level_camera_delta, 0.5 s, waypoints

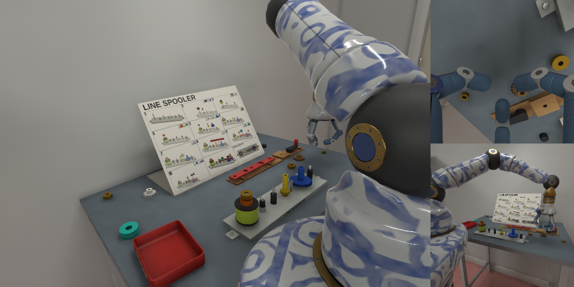R 330 309 762, -1 100 -1, -94 0 33, 28, tips 0 -22 133, 19 11 132, -19 11 133. Base. Camera 1185, -3 35 94, 100 8 0

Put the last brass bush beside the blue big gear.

R559535580502505499501t500500500i500500500m499500499 B500500500
